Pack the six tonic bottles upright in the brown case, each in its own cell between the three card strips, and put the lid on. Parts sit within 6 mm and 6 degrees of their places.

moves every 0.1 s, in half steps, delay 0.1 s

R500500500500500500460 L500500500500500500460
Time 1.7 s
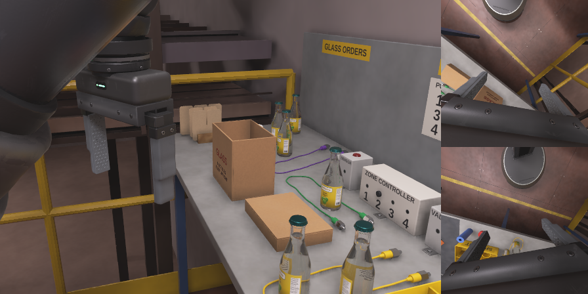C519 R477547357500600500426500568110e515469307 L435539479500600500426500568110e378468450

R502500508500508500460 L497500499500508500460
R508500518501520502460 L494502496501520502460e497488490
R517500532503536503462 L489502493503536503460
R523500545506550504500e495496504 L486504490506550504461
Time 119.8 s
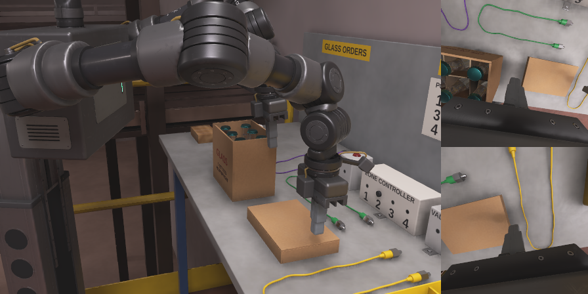C519 R552607427500600500529500404000e501513401 L537586491509600502526500403000e511491546

R500500500 L493590454497496511500
L497574472498498507500
L498558486497498505500
L498536494
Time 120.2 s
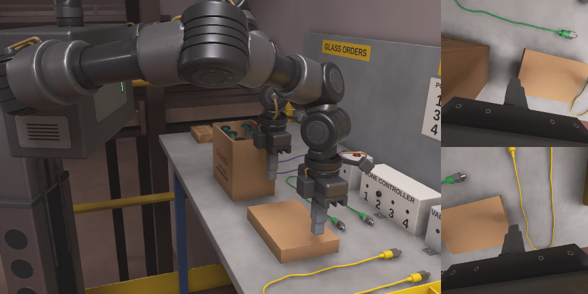C519 R552607427500600500529500404000e501513401 L536603482501600501528501404000e514505535

L497520499
L500508500
hold
hold
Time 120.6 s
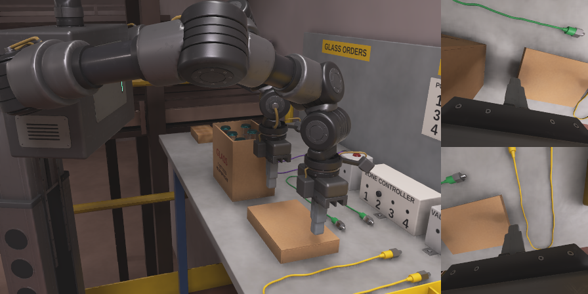C519 R552607427500600500529500404000e501513401 L535607482500600500529500404000e515510534

hold
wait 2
R499516503 L499514503
R497534503 L499534504
R497554505 L499554504
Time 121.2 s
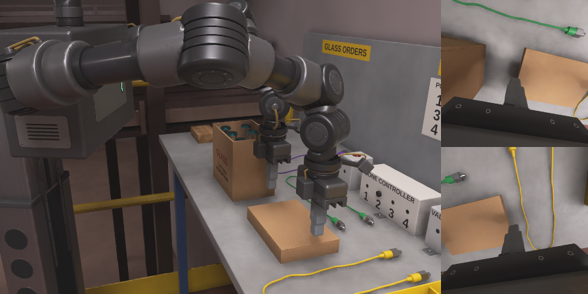C519 R551609428500600500529500404000e501513401 L535608482500600500529500404000e515510534

R500562506 L499562504
R498558507 L500556500
R498544507 L500542494
R497524509 L501524489500500500500
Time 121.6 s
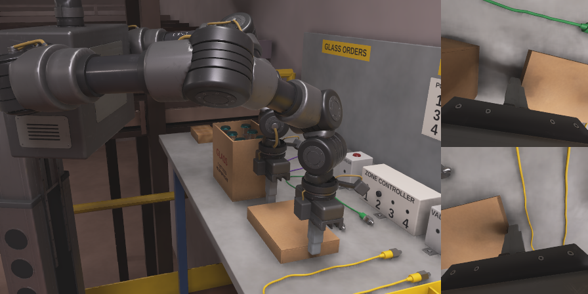C519 R551619429500600500529500404000e502521402 L535619483500600500529500404000e516518533

R495510512 L503510489
L502502493
R496500508500498500500
hold
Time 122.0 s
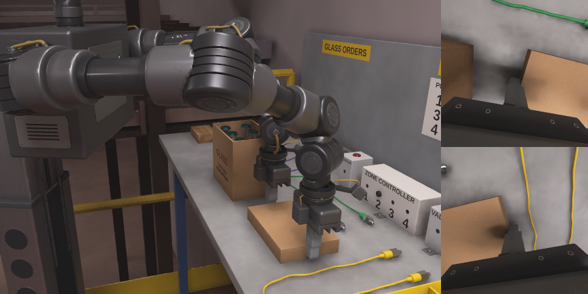C519 R551622430500600500528500404000e503523403 L536622481500600501529501404000e516521531

R498500507
hold
R498494507 L501494496
R498482507 L501482496
R500466506 L501466496
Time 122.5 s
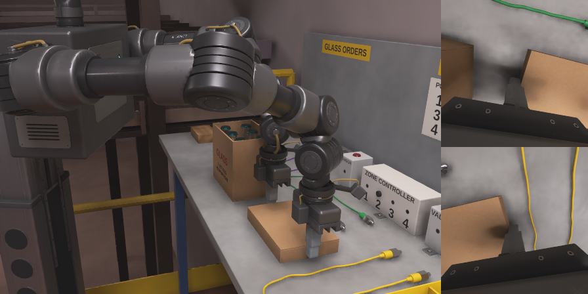C519 R551622430501600499529499404000e503523403 L536621481500600501529501404000e516521531

R497452505 L501452496
R497440505 L499438496
R497428505 L501426496498500501500e492446507
R498416507 L499416496e488436508
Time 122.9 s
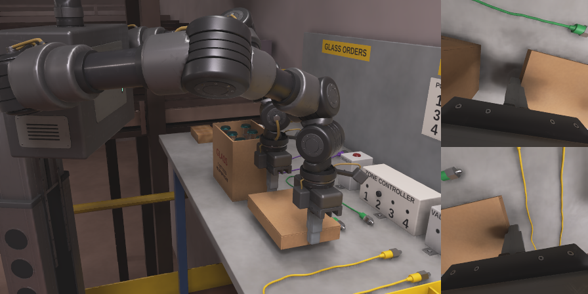C519 R551612430501600499529499404000e502517402 L536612481500600501529501404000e516515532

R498406507 L499408496
R495402512 L496402501
R493400517 L494398506
R489402531 L490402520
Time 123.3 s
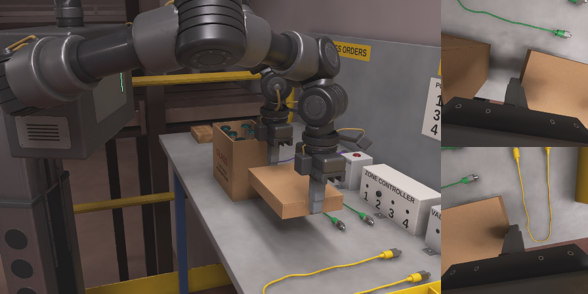C519 R550594430501600499529499404000e499506402 L536594482500600501529501404000e513503535

R483406545 L484406535
R474420563501498502500e486438534 L475418552498498501500
R466434578e486438542 L467434567
R462454590e491454543 L463454579
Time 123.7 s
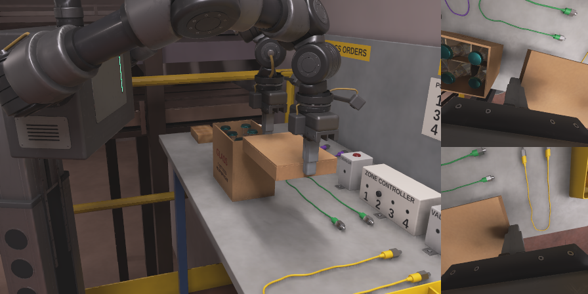C519 R547577439500600499529499404000e496494406 L532577490500600501530500404000e510490544

R459470595e497472541 L461470586e491466595
R458486598 L461484588e491474595
R456494598e502482550 L459492589
R457498600e500480557 L459496589
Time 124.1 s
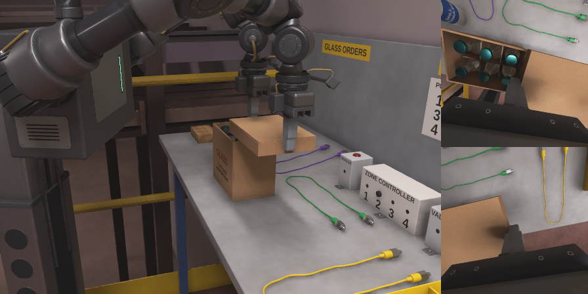C519 R539572457500600499529499404000e496488414 L524572508500600500530500405000e509483563

R457498600e500484559 L458498589
R457498600 L459498589
R458498598 L461498586
R462498590 L463498579
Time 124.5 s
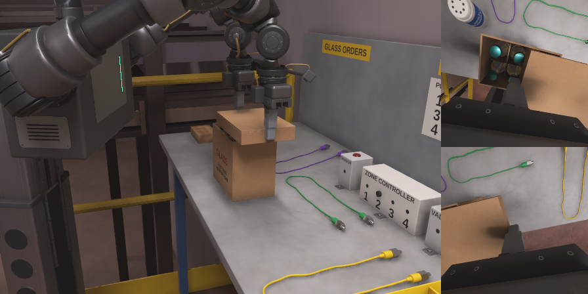C519 R531572475500600499529499404000e496485426 L516572526500600500530500405000e506482582

R464500583 L467498572
R467500572 L470500562
R472502562 L475502552
R479506547502498499500 L481504538
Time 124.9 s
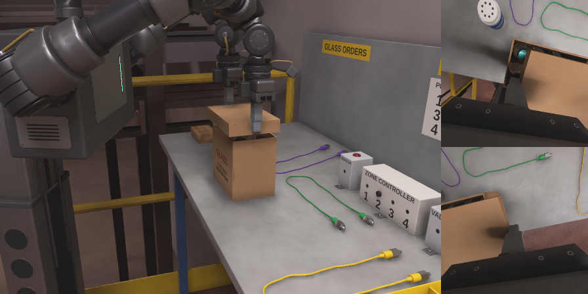C519 R525572490500600499530499404000e496485437 L509572541500600500530500405000e501483597

R486508534 L489506525e487500525
R490508522 L494506513
R494504515 L497504503
R496502508 L497502499
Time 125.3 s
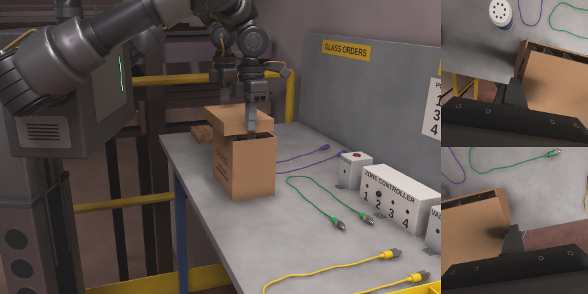C519 R523573495500600499530499405000e497486442 L507573547500600500530501405000e499483604

hold
hold
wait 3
R502502508506500498500 L506494498501500497500
R508504510509500495500 L511492501504500494500
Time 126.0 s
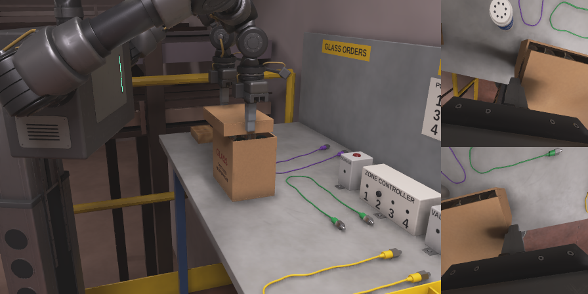C519 R523574496500600499530499405000e497486442 L507574547500600501530501405000e499484604

R511506509511500494500 L515494499508500493500
R511508509509500495500 L516498499508500493500
R511510509507498496500 L516500499506500494500
R510510511507498496500 L513504502504500494500
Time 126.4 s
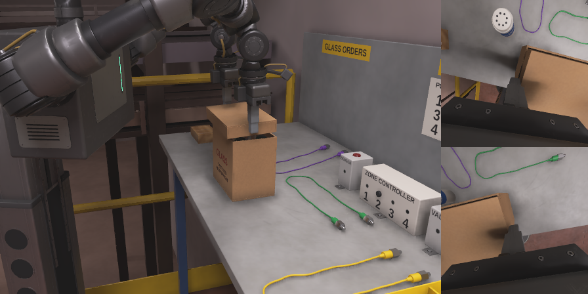C519 R525575497504600505530503405000e498488439 L510573548504600506530505405000e499482601

R506510513 L509508503
R504510513 L508510504
R502510512 L505508503
R502510512 L505508503
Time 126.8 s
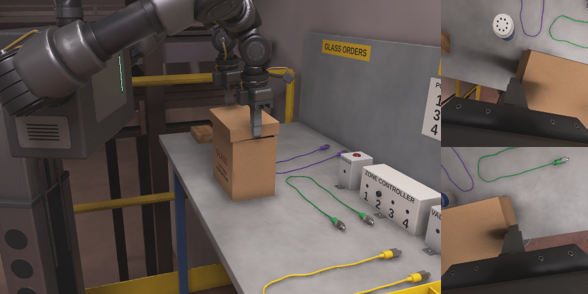C519 R527578498506600507530505405000e499490439 L511575549505600508530506405000e500482600

R501508510501500502500 L504510501496500501500
R499506509497500503500 L502512499494500502500
R499508509496500506500 L502516499493500504500
R499510509494498506500 L502520499491500505500
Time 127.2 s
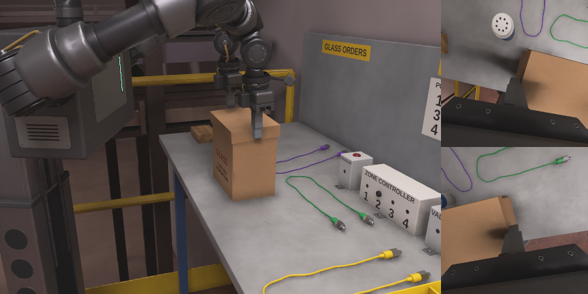C519 R528579499504600505530503405000e500492441 L512577550504600506530505405000e501485602

R498512507494498506500 L502522499491500505500
R497514505494498506500 L499522498491500505500
R496518506 L499522496
R497520503 L498520494
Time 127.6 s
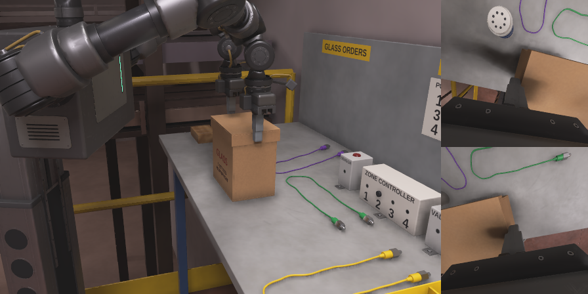C519 R528582499500600500530500405000e500493446 L512582550500600501530501405000e502489605

R497520503 L501518496
R497518505 L501516496
R497514505 L501512496
R497510505 L501508496
